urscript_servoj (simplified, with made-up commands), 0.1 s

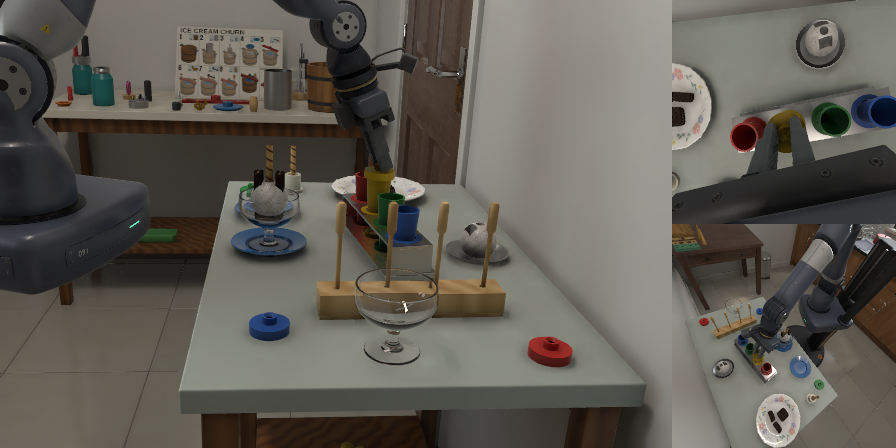R joints -35 38 90 1 30 0, 495 304 138, 31 22 -93, 57 -82 0, 17. Torso joints 514. Camera 702 -731 395, -25 91 -33, 96 27 4
servoj([-0.6064, 0.6587, 1.5742, 0.0093, 0.5239, -0.0051])
rq_move(216)
set_torso([0.514])

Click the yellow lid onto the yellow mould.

servoj([-0.6061, 0.6886, 1.5833, 0.0113, 0.4858, -0.0069])
rq_move(230)
